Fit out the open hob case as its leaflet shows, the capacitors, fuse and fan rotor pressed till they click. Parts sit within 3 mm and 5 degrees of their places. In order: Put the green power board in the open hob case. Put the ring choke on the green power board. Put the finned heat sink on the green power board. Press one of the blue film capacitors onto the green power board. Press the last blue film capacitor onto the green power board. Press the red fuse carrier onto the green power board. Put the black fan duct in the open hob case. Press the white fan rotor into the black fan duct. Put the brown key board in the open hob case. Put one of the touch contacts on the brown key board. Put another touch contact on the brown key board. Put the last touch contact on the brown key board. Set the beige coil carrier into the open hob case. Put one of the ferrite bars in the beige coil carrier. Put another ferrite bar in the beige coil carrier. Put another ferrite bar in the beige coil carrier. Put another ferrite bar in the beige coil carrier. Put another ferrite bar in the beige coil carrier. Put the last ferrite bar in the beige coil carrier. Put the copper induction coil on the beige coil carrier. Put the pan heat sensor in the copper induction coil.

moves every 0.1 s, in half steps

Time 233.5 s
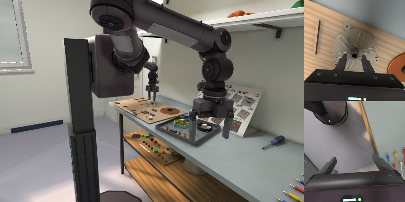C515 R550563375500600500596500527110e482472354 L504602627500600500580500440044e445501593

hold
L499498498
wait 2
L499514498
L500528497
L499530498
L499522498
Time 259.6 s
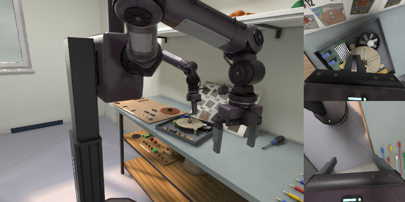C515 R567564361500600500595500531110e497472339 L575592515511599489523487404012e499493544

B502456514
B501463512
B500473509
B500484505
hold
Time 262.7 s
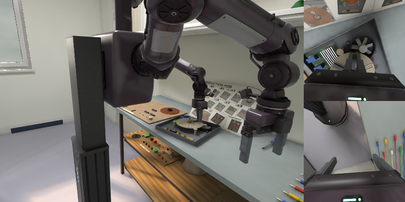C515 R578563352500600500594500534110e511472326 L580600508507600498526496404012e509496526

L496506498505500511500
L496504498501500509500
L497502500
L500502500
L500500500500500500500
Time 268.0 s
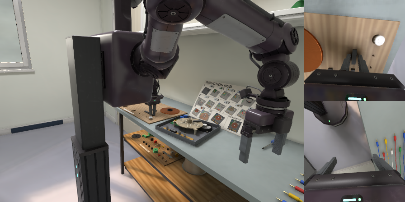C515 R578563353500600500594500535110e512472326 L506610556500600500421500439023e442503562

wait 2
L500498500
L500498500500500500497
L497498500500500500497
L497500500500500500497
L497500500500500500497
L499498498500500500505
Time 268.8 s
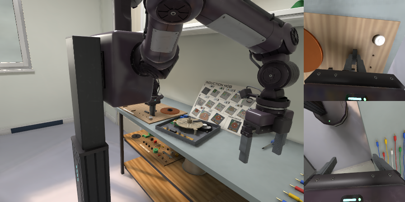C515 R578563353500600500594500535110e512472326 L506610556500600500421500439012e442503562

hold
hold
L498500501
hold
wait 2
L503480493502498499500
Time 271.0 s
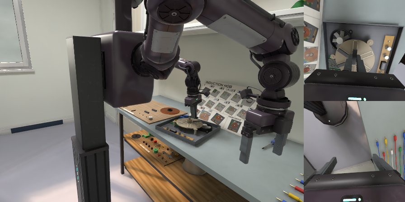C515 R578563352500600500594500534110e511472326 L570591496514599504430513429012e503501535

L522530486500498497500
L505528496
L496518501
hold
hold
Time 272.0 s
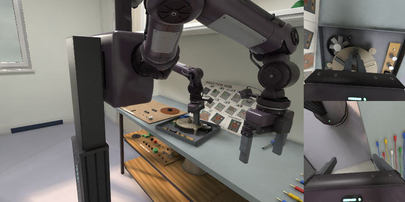C515 R578563352500600500594500534110e511472326 L573599494515599504431514429012e506505531

L494502499
L492500499
L491500501495502506500
L492500503489502513500
L495502504491500514500
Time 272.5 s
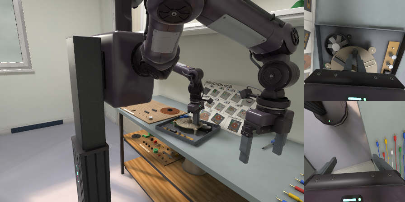C515 R578563352500600500594500535110e511472326 L572600494511599501430508429012e506506531

L496502501496500515500
L496502501502500513500e521494465
L497502500503500510500
L497502500e514490478
L499502498e509488486
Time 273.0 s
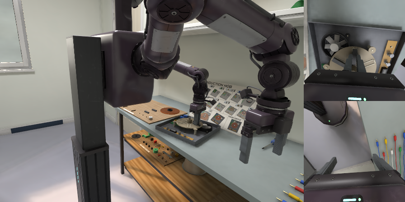C515 R578563352500600500594500535110e511472326 L572601494500600500430500428012e510504525

hold
hold
hold
L498502501502500499510
L498502501502500499508
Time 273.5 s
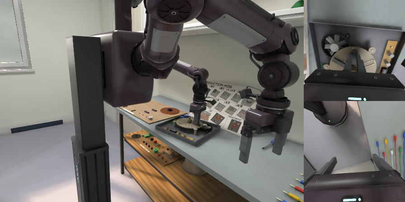C515 R578563352500600500594500535110e512472326 L572601494500600500430501429012e510503524

L498502501500500500500
hold
hold
L497496500
hold
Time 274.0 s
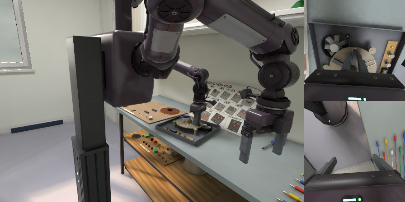C515 R578563352500600500594500535110e511472326 L573601494500600500430500429020e510504524

hold
hold
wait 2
L497478500
L492458503
L469454529500502500500e477456534
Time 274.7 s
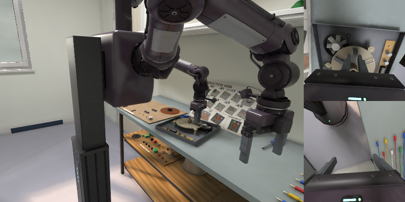C515 R578563352500600500594500535110e511472326 L572597494500600500430500429020e510501525

L439464559500504500507e454456563
L415484581500504500500e434468580
L405502591500504500500
L401508596500504500500
L402508593498504501500
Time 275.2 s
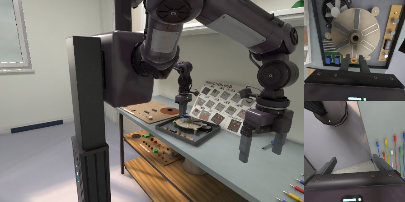C515 R578563353500600500594500535110e511472326 L551593516501600500427501431027e490493546

L402510593500506503500
L403510592500506500500
L402510593500504500500
L401510596501504502500
L403510595501504502500
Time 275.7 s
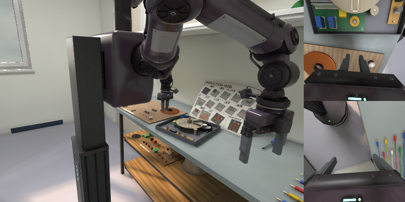C515 R578563352500600500594500535110e512472326 L525596541500600500424500435027e461493560

L403512592500504500500
L408514588500504500500
L414516582500504500500e414524500
L427516570500504500500e426528497
L442514557e449524495
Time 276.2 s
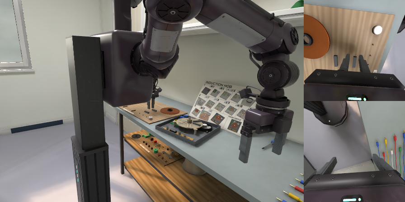C515 R578563353500600500594500535110e512472326 L501600564501600500422500438027e434498561

L461508538501502502500
L473504524
L485502511
L495500504
hold
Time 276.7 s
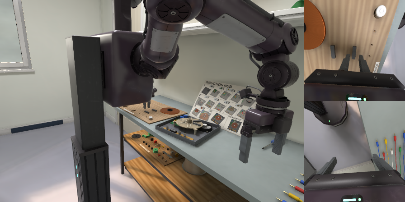C515 R578563353500600500594500535110e512472326 L495602570500600500421500438027e429500560

hold
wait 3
L500498497
hold
hold
hold
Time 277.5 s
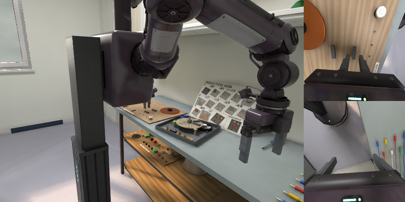C515 R578563353500600500594500535110e512472326 L495602570500600500421500438027e430500561

L497518500
L498536501
L498538501
L498530501
L497516500
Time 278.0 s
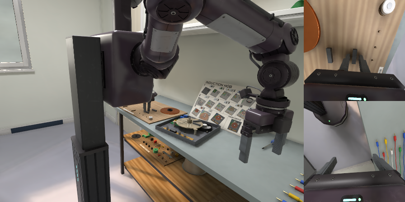C515 R578563353500600500594500535110e512472326 L495609571500600500421500438027e432502561

L499504498
hold
L499498498500500500482
hold
hold
hold
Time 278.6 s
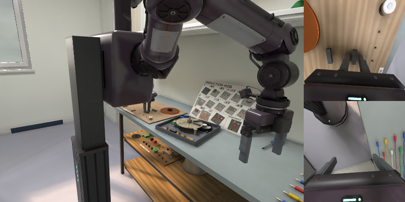C515 R578563353500600500594500535110e512472326 L495610570500600500421500438027e433502561

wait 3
L497500500500500500497
L497500500500500500497
L497500500500500500497
L497500500500500500497
L497500500500500500497
L497500500500500500497
L497500500500500500505
hold
hold
L503480490502504499500
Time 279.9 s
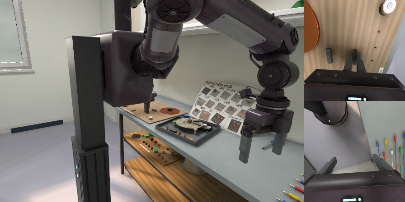C515 R578563353500600500594500535110e512472326 L495610570500600500421500439012e432502561

L512464476500508497500
L535466443500516497500
L554476407502526496500
L567482388504532495500e566488506
L572484381501534494500e580488504
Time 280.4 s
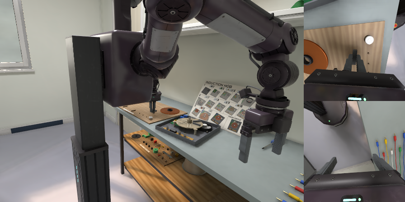C515 R578563353500600500594500534110e512472326 L508602549504600502410504457012e439500562

L572484381501536494500e595490498
L572484384504536495500e603492492
L578484389504534492500e610492482
L585486392503534493500e623494468
L593484401504536495500
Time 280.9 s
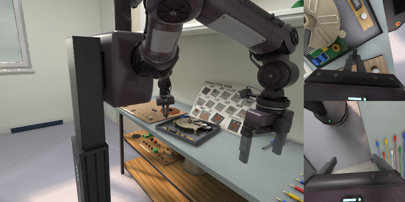C515 R578563353500600500594500535110e512472326 L528599521509600503401509486012e468497558

L599486404505536494500
L595492409505534494500
L590492416505530494500
L576494428504526495500
L559498442503522498500
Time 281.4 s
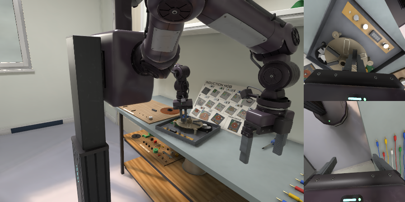C515 R578563352500600500594500535110e512471326 L554597497514599504402513517012e496497542

L542498460503516498500
L527498476500510497500
L512498489500504497500
hold
hold
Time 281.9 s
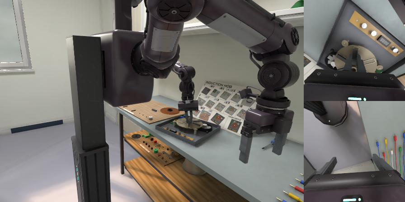C515 R578563353500600500594500535110e512471326 L561597491516599505404514525012e502498535

hold
hold
hold
L497498502
hold
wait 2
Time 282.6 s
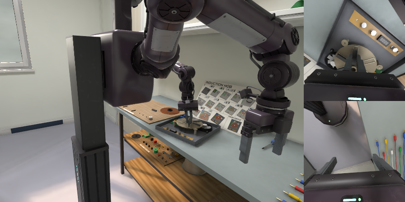C515 R578563352500600500594500535110e512471326 L561597491516599505404514525012e502497536

L496508501
L497516500
L497514500
L497508500
L493504500
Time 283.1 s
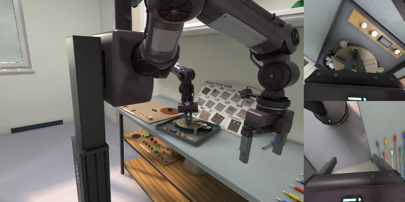C515 R578563352500600500594500535110e512471326 L561600491516599505404514525012e503499535

L492500499500500503500
L493500497501500509500
L495502496503500518500
L495502496500500517500
L496502498495500514500
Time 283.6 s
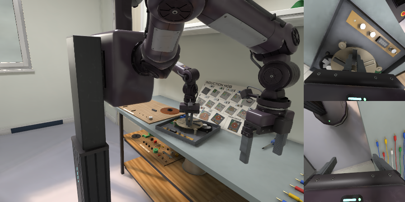C515 R578563352500600500594500535110e512471326 L560600490506600506403504525012e506499531

L497502500493500510500
L497502500492500506500
L498502501
L498502501498500501500
hold
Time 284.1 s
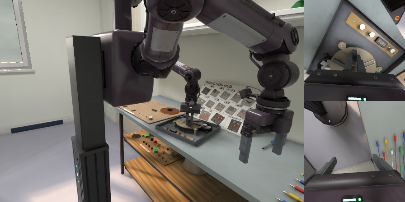C515 R578563352500600500594500535110e512471326 L560601490500600501403500525012e506501531

hold
hold
L498502501500500500510
L498502501500500500508
hold
hold
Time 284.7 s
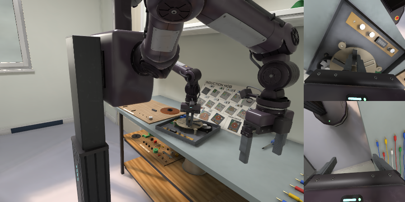C515 R578563352500600500594500535110e512471326 L560601490500600501403499525013e506501530

hold
L498500501
hold
hold
hold
L495478504
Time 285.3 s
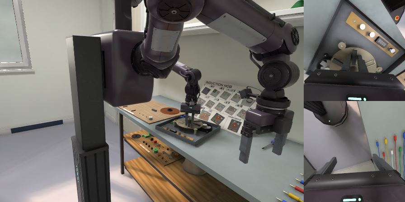C515 R578563352500600500594500535110e512471326 L560601491500600501403500525020e506501530

L491460511499498498500
L476456542499488498500
L456464576500478500507e450468553
L444482600500472500500e436472561
L436500610500468500500
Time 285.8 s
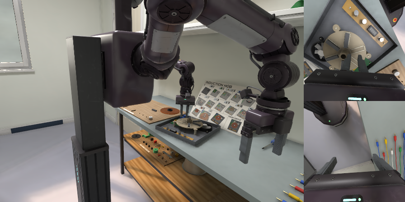C515 R578563353500600500594500535110e511472326 L552592505500600500401500511020e495493542

L436508613500466500500
L436510613500466500500
L436510613500466500500
L436510613500466500500
L436508613500468500500
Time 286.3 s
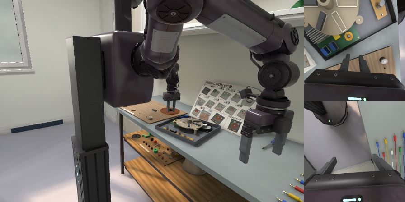C515 R578563352500600500594500535110e511472326 L535595536501600500402501478027e471495557

L436510613501468502500
L436512613501466502500
L436514613500466500500e435504512
L440514605500468500500
L446514596500472500500
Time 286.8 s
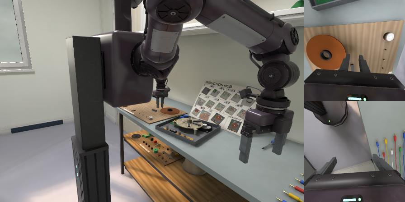C515 R578563353500600500594500535110e512472326 L520598564500600500412500452027e452497562

L453514578500476500500
L462512564502480499500
L474508546502486499500
L483504527500492500500
L491502511
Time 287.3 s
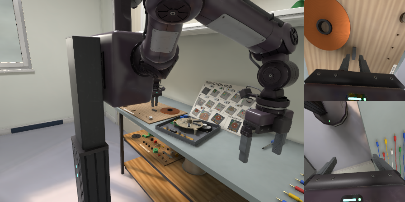C515 R578563353500600500594500535110e512472326 L509602583501600500423500436027e446499562

hold
hold
hold
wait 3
L500498497
hold
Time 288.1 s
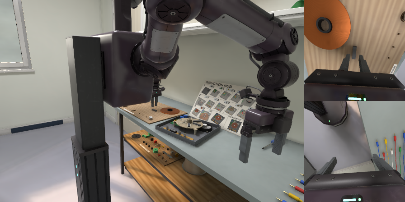C515 R578563353500600500594500535110e512472326 L509602583500600500423500436027e446499562

hold
hold
L498518501
L498534501500498500500
L497538500
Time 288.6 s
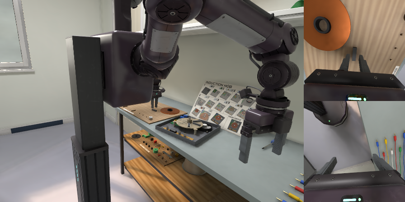C515 R578563353500600500594500535110e512472326 L510606583500600500424500435027e448501562

L499530498
L499516498
hold
hold
L497498500500500500482
hold
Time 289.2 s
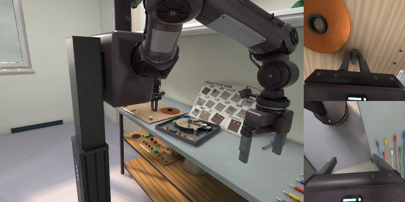C515 R578563353500600500594500535110e512472326 L509610583500600500424500435027e449502562

hold
hold
hold
hold
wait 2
L500498500500500500497
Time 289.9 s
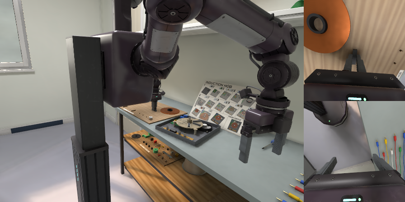C515 R578563353500600500594500535110e512472326 L509610583500600500424500435012e449502562

L500498500500500500497
L499500498502500499497
L497500500502500499505
hold
hold
hold
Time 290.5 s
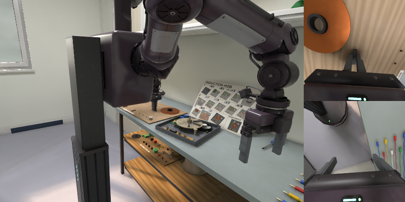C515 R578563353500600500594500535110e512472326 L510610583500600500424501435012e449502562

L501482492500498500500
L508466480500494500500
L524466448499480498500
L538476416496466498500e514492499
L550480395495460496500
